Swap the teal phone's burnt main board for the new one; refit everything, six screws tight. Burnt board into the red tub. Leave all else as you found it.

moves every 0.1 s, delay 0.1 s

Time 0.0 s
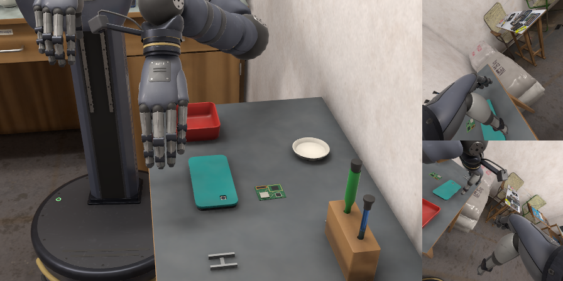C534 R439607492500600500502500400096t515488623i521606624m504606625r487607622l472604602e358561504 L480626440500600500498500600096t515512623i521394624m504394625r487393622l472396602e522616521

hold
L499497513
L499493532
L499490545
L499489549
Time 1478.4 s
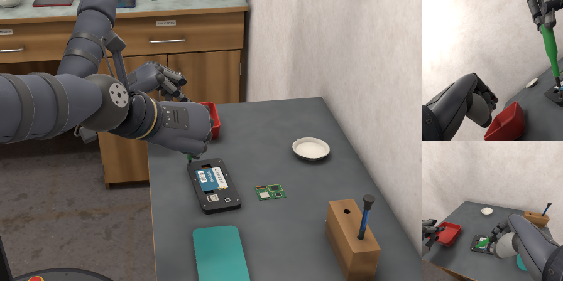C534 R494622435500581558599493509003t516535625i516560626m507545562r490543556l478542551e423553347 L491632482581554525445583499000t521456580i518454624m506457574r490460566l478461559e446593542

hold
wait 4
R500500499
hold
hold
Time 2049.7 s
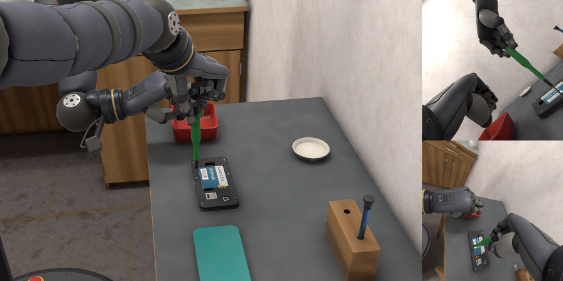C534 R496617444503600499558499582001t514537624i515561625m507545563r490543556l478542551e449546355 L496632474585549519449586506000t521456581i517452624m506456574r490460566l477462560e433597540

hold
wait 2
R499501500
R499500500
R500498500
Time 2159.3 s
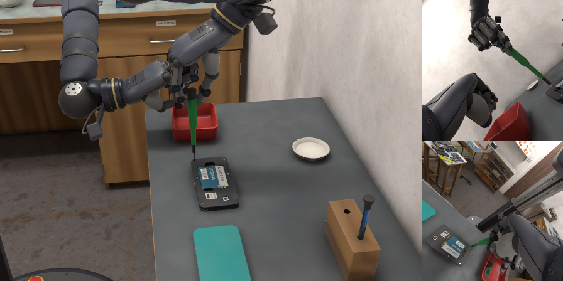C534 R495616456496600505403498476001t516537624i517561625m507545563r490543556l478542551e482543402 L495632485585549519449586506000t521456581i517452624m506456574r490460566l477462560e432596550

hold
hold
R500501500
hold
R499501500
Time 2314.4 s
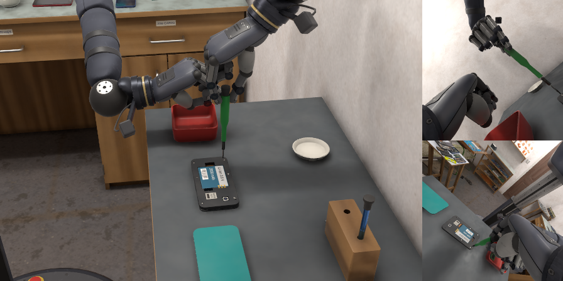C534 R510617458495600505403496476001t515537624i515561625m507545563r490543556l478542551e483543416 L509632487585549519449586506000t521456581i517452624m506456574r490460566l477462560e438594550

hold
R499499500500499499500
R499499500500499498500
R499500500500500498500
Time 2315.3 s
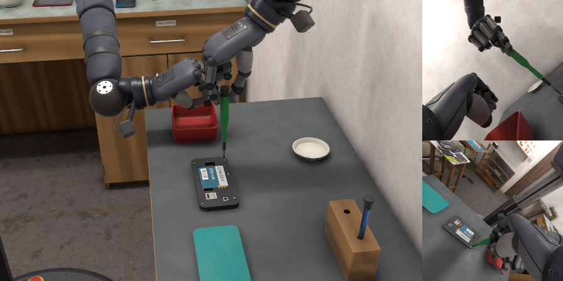C534 R510617458497600504403499476001t515537624i515561625m507545563r490543556l478542551e483543414 L509632487585549519449586506000t521456581i517452624m506456574r490460566l477462560e438594550

R500501500
hold
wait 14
R499499500
hold
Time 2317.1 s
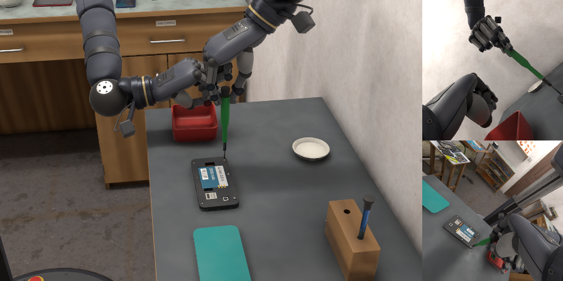C534 R510617458497600504403498476001t515537624i515561625m507545563r490543556l478542551e483543415 L509632487585549519449586506000t521456581i517452624m506456574r490460566l477462560e438594550

hold
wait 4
R500500499
hold
R500500500
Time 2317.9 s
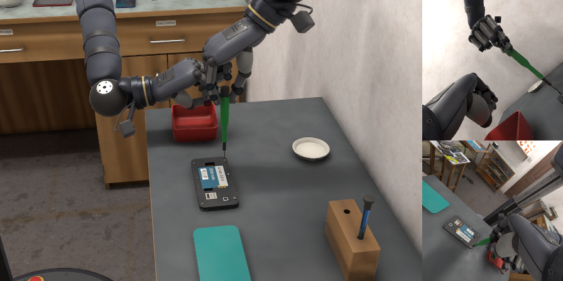C534 R510617458497600504403499476001t515537624i515561625m507545563r490543556l478542551e483543414 L509632487585549519449586506000t521456581i517452624m506456574r490460566l477462560e438594550

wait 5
R500501500
R500503500
hold
hold
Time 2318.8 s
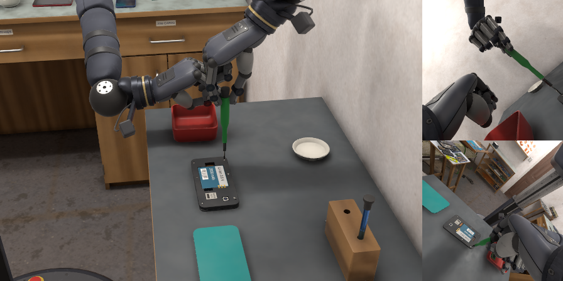C534 R510617458497600504403498476001t515537624i515561625m507545563r490543556l478542551e483543415 L509632487585549519449586506000t521456581i517452624m506456574r490460566l477462560e438594550

R500502500
R500503500
hold
R500503500500501500500
R500503500500507500500
R500503500500515500500
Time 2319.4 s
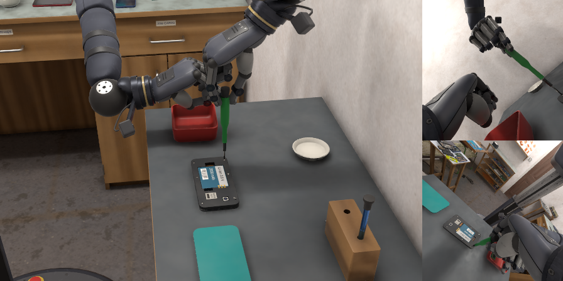C534 R510617459498600504403499477001t515537624i515561625m507545563r490543556l478542551e483543414 L509632487585549519449586506000t521456581i517452624m506456574r490460566l477462560e438594550

R500503499500524500500t503518493i503482493
R500503498500530500500
R500503497500533500500e495504471
R500503498500534500500
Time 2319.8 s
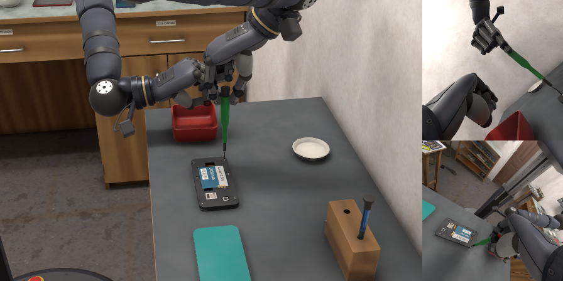C534 R510617458499600505401499513001t514537624i516561625m507545563r490543556l478542551e481545405 L509632487585549519449586506000t521456581i517452624m506456574r490460566l477462560e438594550

R500503498500535500500
R499503499501535500500
R499503499501534500500e488503466
R499503498500533500500
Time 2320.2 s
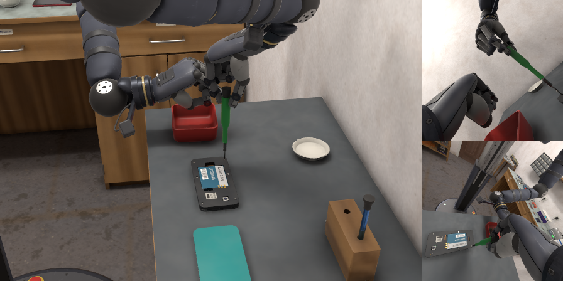C534 R510618458502600505420499560001t514536624i516561625m507545563r490543556l478542551e477547391 L509632487585549519449586506000t521456581i517452624m506456574r490460566l477462560e438594550

R499503498500527500500
R499503499501520501500
R500503500500511501500
R500503500500504500500
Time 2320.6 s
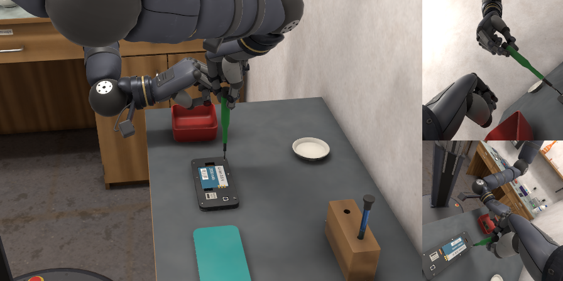C534 R510617458503600504443498582001t514536624i516561625m507545563r490543556l478542551e473547384 L509632487585549519449586506000t521456581i517452624m506456574r490460566l477462560e438594550

hold
hold
R499503499500507500500
R499503499500515500500
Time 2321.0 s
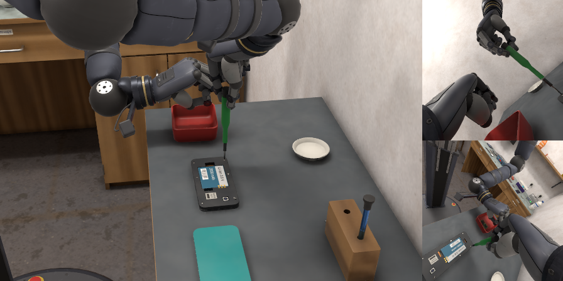C534 R510617458504600504446499584001t514536624i516561625m507545563r490543556l478542551e473547383 L509632487585549519449586506000t521456581i517452624m506456574r490460566l477462560e438594550

R499503498500524500500
R498503499500531501500t504519493i503483494e488495477
R498503499500534501500
R499503499499534500500
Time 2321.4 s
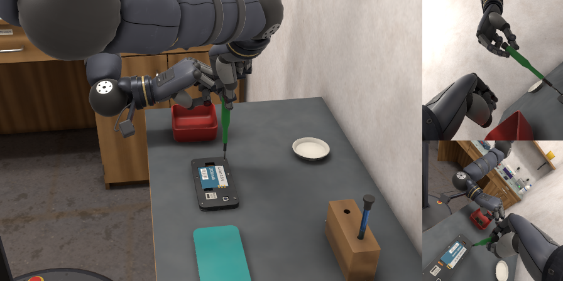C534 R510617458505600503476499597001t515536624i516561625m507545563r490543556l478542551e469546376 L509632487585549519449586506000t521456581i517452624m506456574r490460566l477462560e438594550

R499503499500534500500
R498504500500534500500e488504487
R497504500500533500500e486514491
R498503500500532500500e486520495
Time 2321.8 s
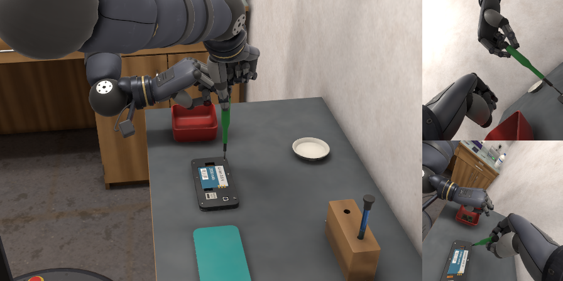C534 R509617457505600500525499597001t515537624i516561625m507545563r490543556l478542551e465544369 L509632487585549519449586506000t521456581i517452624m506456574r490460566l477462560e438594550

R499503500500527500500
R500503500500521500500
R500503500500512500500
R500503500500505500500
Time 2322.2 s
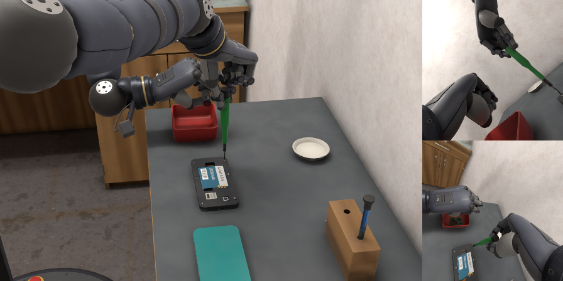C534 R509617457505600498560499580001t515537624i516561625m507545563r490543556l478542551e460552368 L509632487585549519449586506000t521456581i517452624m506456574r490460566l477462560e438595550

hold
hold
R499503499500507500500
R499503500500515501500
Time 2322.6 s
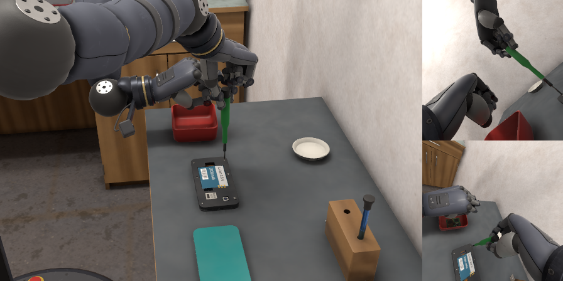C534 R509617458505600498564498577001t515537624i516561625m507545563r490543556l478542551e459553368 L509632487585549519449586506000t521456581i517452624m506456574r490460566l477462560e438595550

R498503500500524501500
R499503501500530500500
R499503501500533500500e496524518
R499503501499534500500
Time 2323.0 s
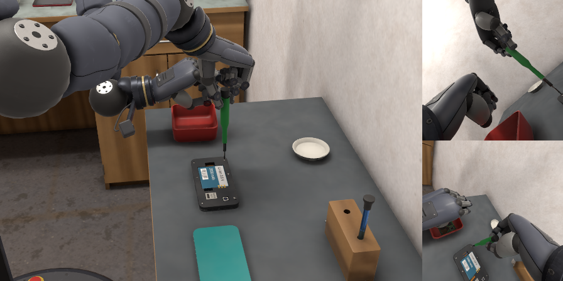C534 R509617458504600497587498548001t515537624i516561625m507545563r490543556l478542551e456563373 L509632487585549519449586506000t521456581i517452624m506456574r490460566l477462560e438595550

R500503500499535500500
R500503501500535500500
R500503501500535500500e503519531
R499503501499533500500
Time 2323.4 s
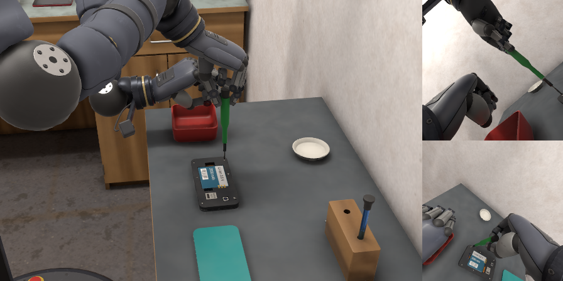C534 R509617458502600496600498507001t515537624i516561625m507545563r490543556l478542551e456570381 L509632487585549519449586506000t521456581i517452624m506456574r490460566l477462560e438594550

R499503500499527501500
R499503500499520501500
R500503500499511500500
R500503500500504500500
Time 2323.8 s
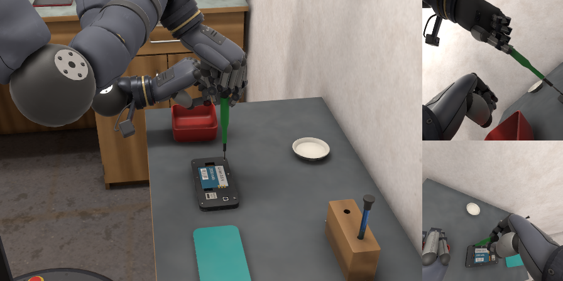C534 R508617458500600495595499468001t515537624i516561625m507545563r490543556l478542551e458575392 L509632487585549519449586506000t521456581i517452624m506456574r490460566l477462560e438595550

hold
R499503499
hold
R500501499
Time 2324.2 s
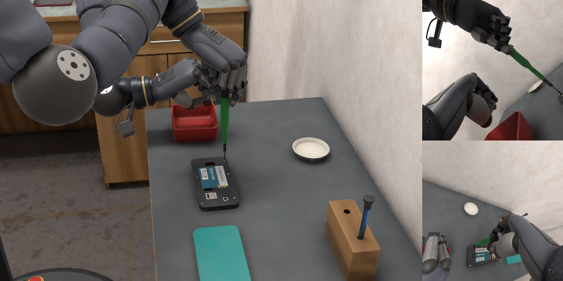C534 R508617458500600496593498464001t515537624i516561625m507545563r490543556l478542551e458576393 L509632487585549519449586506000t521456581i517452624m506456574r490460566l477462560e438595550

R500499499
R500497500
R500496500500498500500
R500497500500489500500
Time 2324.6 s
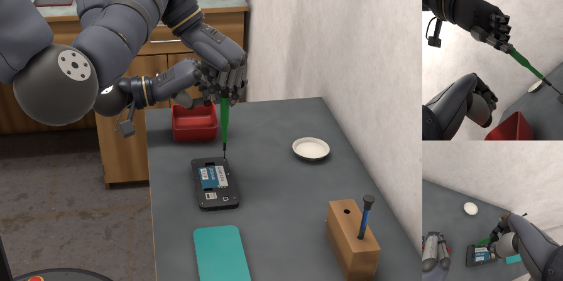C534 R508617458500600495594499465001t516537624i516561625m507545563r490543556l478542551e458576393 L509632487585549519449586506000t521456581i517452624m506456574r490460566l477462560e438595550

R499499499500476500500e500487476
R499500498500461500500
R500500498500450500500e497471455
R500500498500445500500
